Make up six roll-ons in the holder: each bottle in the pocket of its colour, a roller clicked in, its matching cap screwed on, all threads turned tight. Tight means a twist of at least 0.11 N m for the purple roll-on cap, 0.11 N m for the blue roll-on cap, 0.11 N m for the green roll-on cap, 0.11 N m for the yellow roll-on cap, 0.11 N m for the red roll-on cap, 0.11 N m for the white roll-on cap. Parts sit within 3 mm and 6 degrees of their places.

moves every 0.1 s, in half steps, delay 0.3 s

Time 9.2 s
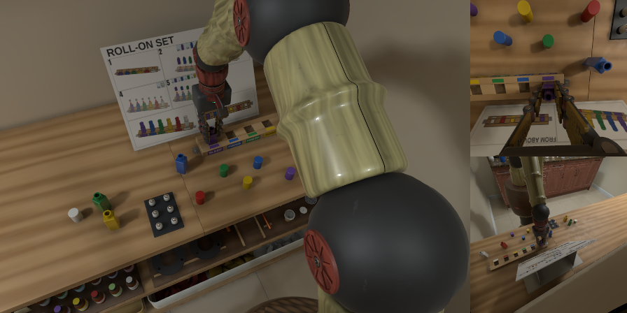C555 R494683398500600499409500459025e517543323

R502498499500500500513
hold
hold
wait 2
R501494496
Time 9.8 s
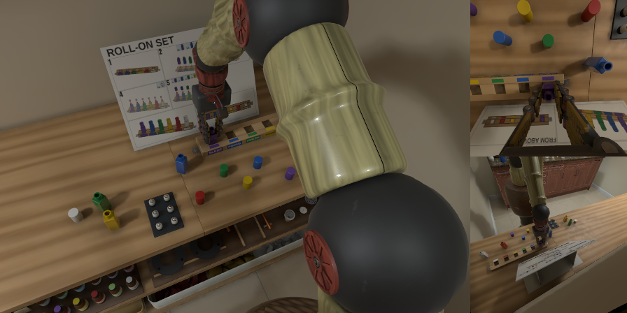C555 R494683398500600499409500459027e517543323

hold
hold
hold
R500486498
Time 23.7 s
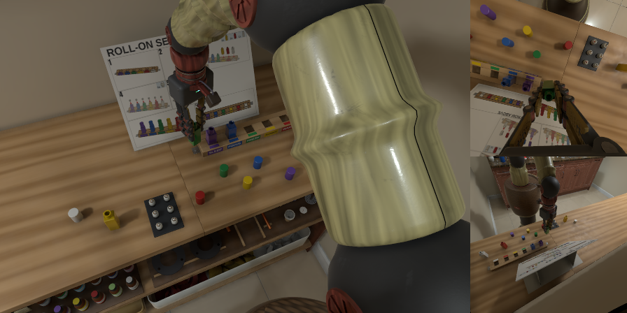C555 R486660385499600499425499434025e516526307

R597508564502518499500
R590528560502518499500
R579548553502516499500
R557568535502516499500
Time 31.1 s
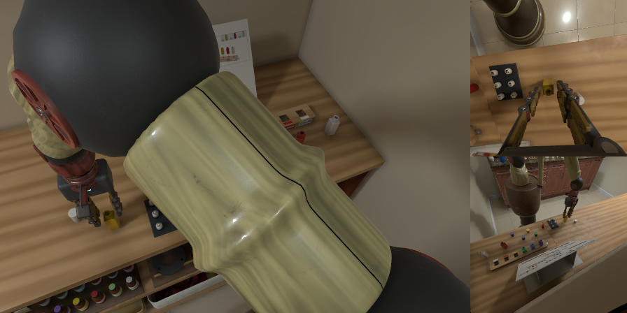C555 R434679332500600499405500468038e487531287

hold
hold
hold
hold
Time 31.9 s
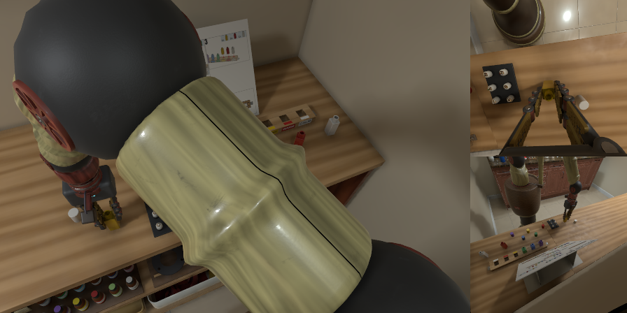C555 R434685332500600499405500468026e485534289

R533462525
R557458544500498500500
R574458556
R581460564500498500500
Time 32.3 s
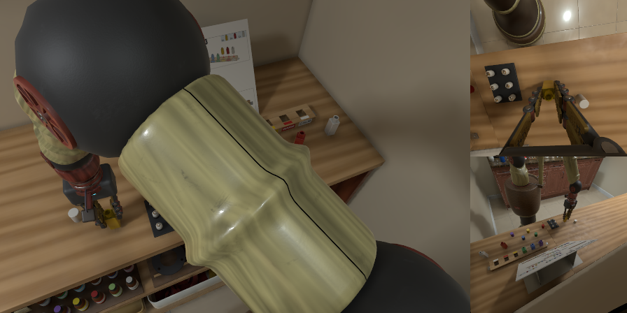C555 R435683333500600499405500468025e486532288

R582464567500498498500
R582466567
R582468567502498499500
R584468567
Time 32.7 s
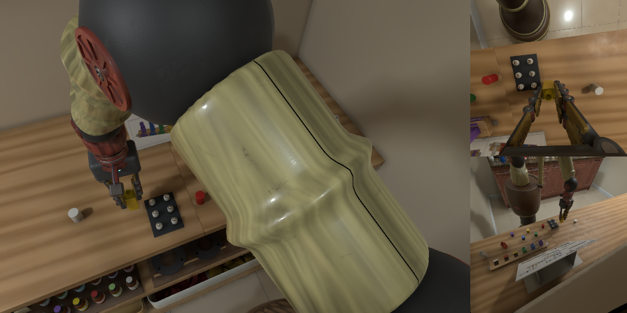C555 R449675344499600499406499467025e496527291

R586468566500498498500
R584468567500498498500
R584470567
R583472569502498499500
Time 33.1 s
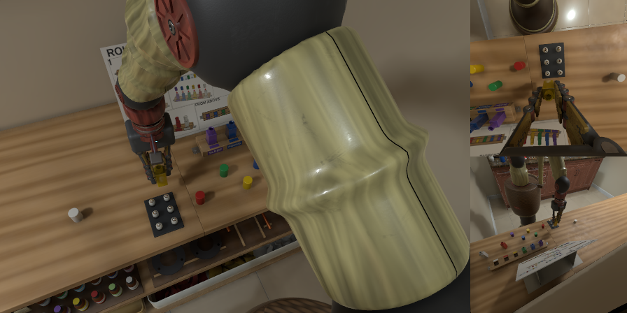C555 R466669358499600499406499465025e506524296

R583472569
R584474567500498498500
R585474569500498498500
R585476569502498499500
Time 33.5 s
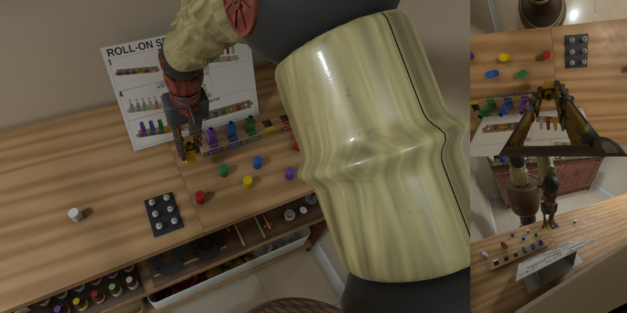C555 R481664370499600499407499464025e515523301

R586480567502498499500
R586482567
R586490567500498498500
R585494569
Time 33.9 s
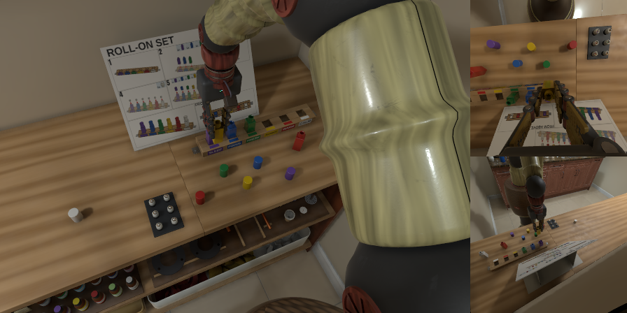C555 R501660387499600499407499463025e523525307

R585504569502498499500
R584514567
R579534562502498499500
R569552555
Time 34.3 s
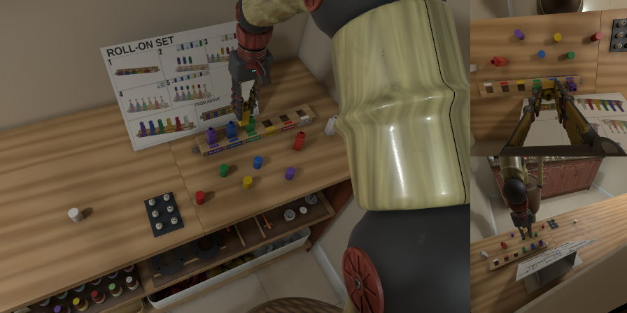C555 R519658401500600498408499462025e531529315

R548566537502498500500
R528564520
R511550505502498499500
R502530499
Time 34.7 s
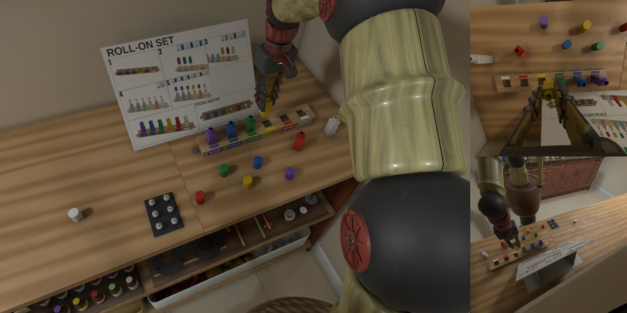C555 R535665415500600498408499461025e538539326

R499512496
R499502496
hold
hold
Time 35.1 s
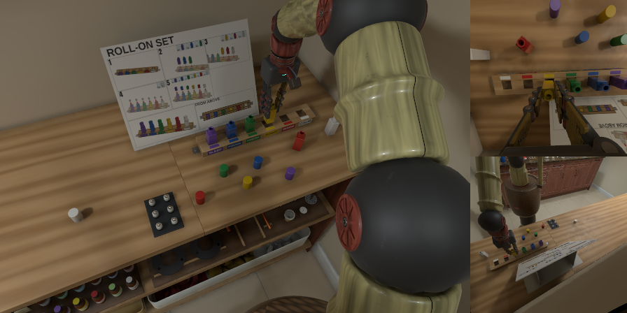C555 R539676418500600499409500460025e540547330

R499502496
R499506498
R499512496
R500512498
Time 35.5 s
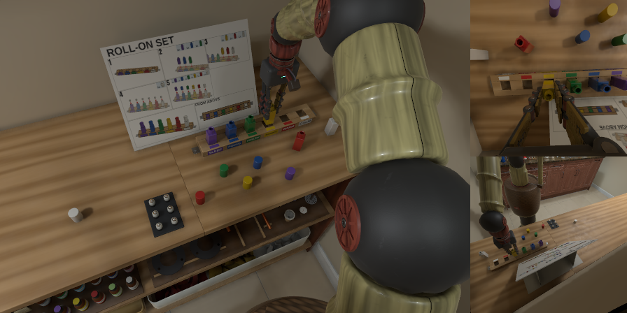C555 R538677418500600499409500460025e540547331

R501516496
R500516498
R501516496
R501510496
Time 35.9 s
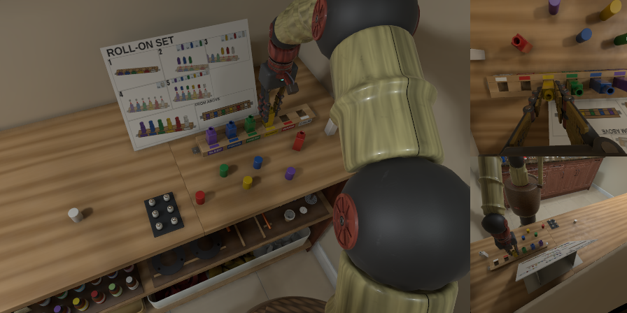C555 R538680418500600499409500460025e540549332

hold
hold
R500498498500502500513
hold
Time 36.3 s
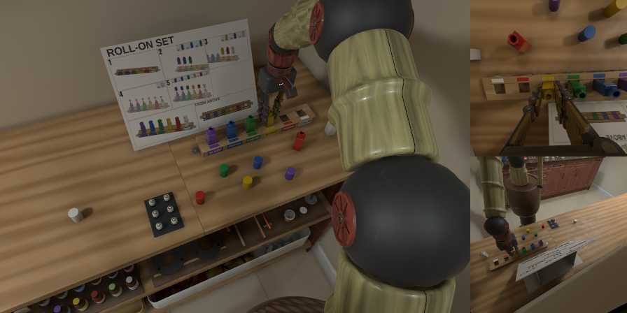C555 R538683418500600499409500460025e540551333

hold
hold
hold
hold
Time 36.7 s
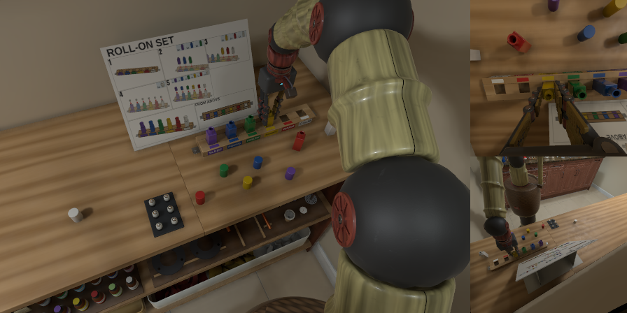C555 R538683418500600499408500460026e539551333

hold
hold
hold
R501482496
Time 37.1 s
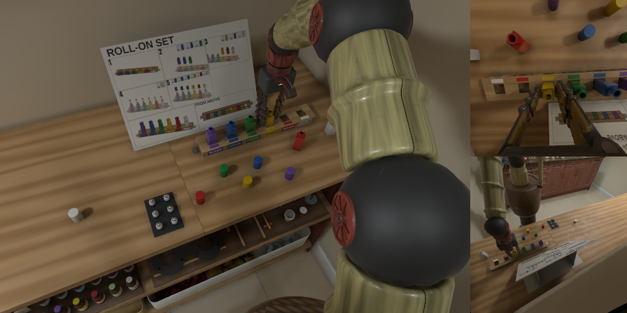C555 R538684418500600499408500460038e539551333

R503464497
R506442493502510500500
R512432486500522500500
R524434477500534500500
R539448469500538500500
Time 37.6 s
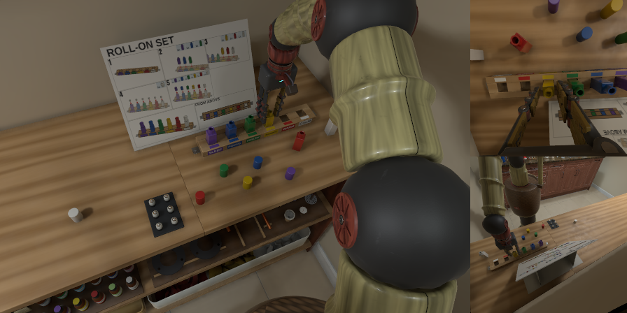C555 R538679418500600499408500461038e540549332

R550472459500540502500
R557488457500540502500
R559500453498540500500
R559502453498540500500
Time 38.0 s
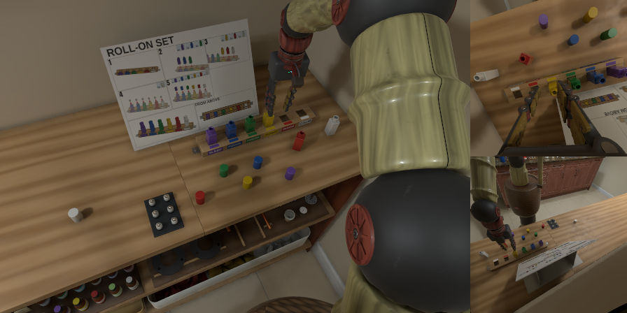C555 R544668413500600500401500484038e542540326

R556508452498540500500
R552514458500538500500
R534518472500528498500
R519520484499518498500
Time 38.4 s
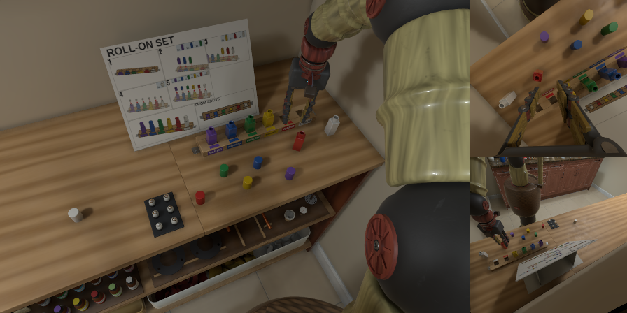C555 R556668404499600499401499513038e548535320

R503512495498508500500
R500504498500504500500
hold
hold
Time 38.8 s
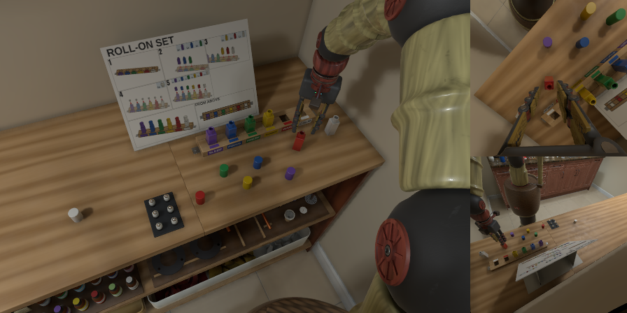C555 R562673399500600499405500531038e551535319

hold
hold
R499510498
R499524496
